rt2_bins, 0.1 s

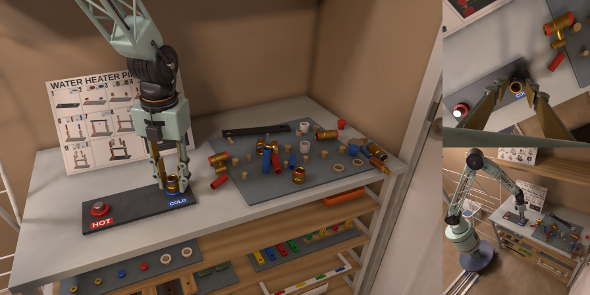R 712 -73 54, 0 0 -100, 13 -99 0, 48. Base. Camera 137 -496 623, 75 35 -55, 40 -92 -4

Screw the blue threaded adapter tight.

0 128 128 128 128 128 128 182 128 128 128
